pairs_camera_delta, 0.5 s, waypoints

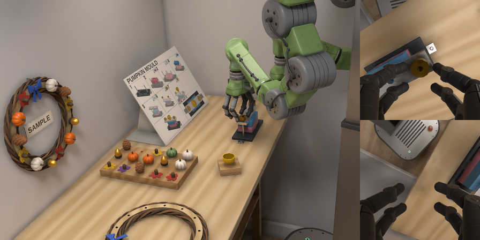R 401 -80 1692, 10 89 44, -99 13 -4, 46, tips 18 -31 147, 18 31 147, -18 31 146, -18 -31 147. L 225 -20 1630, 10 89 44, -80 33 -50, 37, tips 19 27 147, 18 -26 147, -18 -26 147, -18 26 147. Base. Camera 818, -9 -89 -44

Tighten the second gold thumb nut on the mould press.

R: position x=+0 y=+0 z=+0 grip=+1 thumb thumb_x=+0 thumb_y=+0 thumb_z=+0 index index_x=+0 index_y=+0 index_z=+0 middle middle_x=+0 middle_y=+0 middle_z=+0 ring ring_x=+0 ring_y=+0 ring_z=+0 | L: position x=-6 y=+9 z=-17 rotation rx=-6.6 ry=-61.9 rz=-30.5 grip=-1 thumb thumb_x=+0 thumb_y=+0 thumb_z=+0 index index_x=+0 index_y=+0 index_z=+0 middle middle_x=+0 middle_y=+0 middle_z=+0 ring ring_x=+0 ring_y=+0 ring_z=+0 | base forward=+0 left=+0 turn_left=+0.0
